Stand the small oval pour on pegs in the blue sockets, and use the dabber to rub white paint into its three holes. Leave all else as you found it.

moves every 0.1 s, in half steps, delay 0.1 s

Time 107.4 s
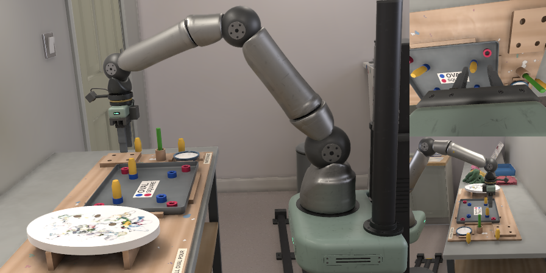C516 R437602594500600500510500600044e520521566

R500506604
R500506604
R500506602
R502504602
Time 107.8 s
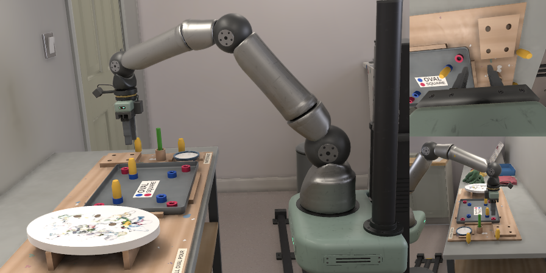C516 R437603617500600500509500600044e516526575

R502506602
R501506594
R500504580
R499502554
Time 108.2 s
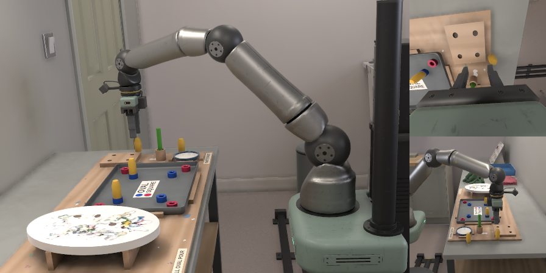C516 R438605639500600500509500600044e511533587

R501502530
R499502512
R501500506
R500500502
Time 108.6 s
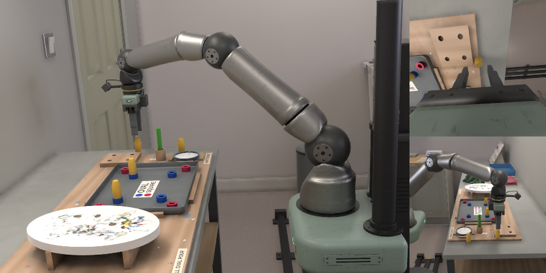C516 R437605647500600500509500600044e509537592

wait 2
R500500500
hold
R500508500
R500522500
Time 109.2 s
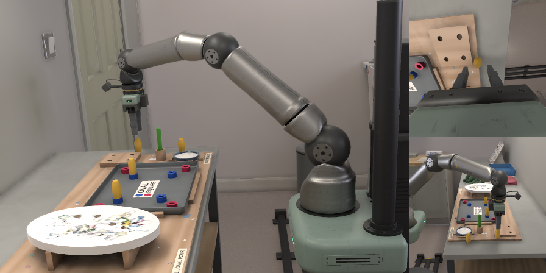C516 R437605647500600500509500600044e509538593

R500538500
R500550500
R500548498e487510495
R500534498
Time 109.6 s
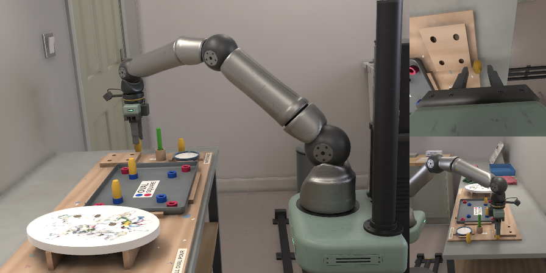C516 R438614647500600500510500600044e508539593

R500518500
R500506502
R500502500
hold
